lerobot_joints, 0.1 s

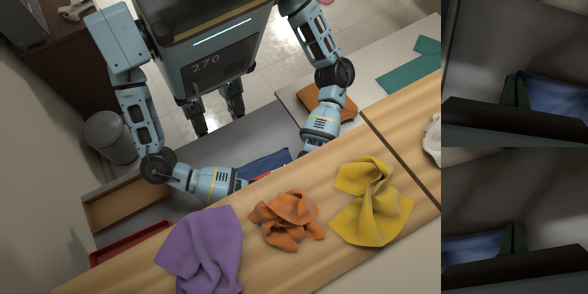R joints 61 16 -71 70 30 -66 57, 575 -99 22, 43 0 -90, 0 -100 0, 3. L joints 63 17 -72 73 34 -70 56, 564 94 35, 38 0 -92, -2 -100 -1, 3. Torso joints 498. Base. Camera 610 -234 1045, -35 13 -93, 47 88 -6
{"right_j1.pos": 61.2, "right_j2.pos": 15.8, "right_j3.pos": -71.0, "right_j4.pos": 70.1, "right_j5.pos": 29.5, "right_j6.pos": -66.5, "right_j7.pos": 56.6, "right_grip.pos": 2, "left_j1.pos": 63.1, "left_j2.pos": 16.6, "left_j3.pos": -72.4, "left_j4.pos": 72.7, "left_j5.pos": 34.1, "left_j6.pos": -70.1, "left_j7.pos": 56.0, "left_grip.pos": 2, "t1.pos": 498.3, "forward.pos": 0.0, "left.pos": 0.0, "turn_left.pos": 0.0}

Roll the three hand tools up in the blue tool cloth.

{"right_j1.pos": 61.2, "right_j2.pos": 15.7, "right_j3.pos": -71.0, "right_j4.pos": 70.1, "right_j5.pos": 29.4, "right_j6.pos": -66.7, "right_j7.pos": 56.7, "right_grip.pos": 3, "left_j1.pos": 62.9, "left_j2.pos": 16.7, "left_j3.pos": -72.3, "left_j4.pos": 73.2, "left_j5.pos": 34.0, "left_j6.pos": -70.4, "left_j7.pos": 56.2, "left_grip.pos": 3, "t1.pos": 498.3, "forward.pos": 0.1, "left.pos": 0.0, "turn_left.pos": 0.0}
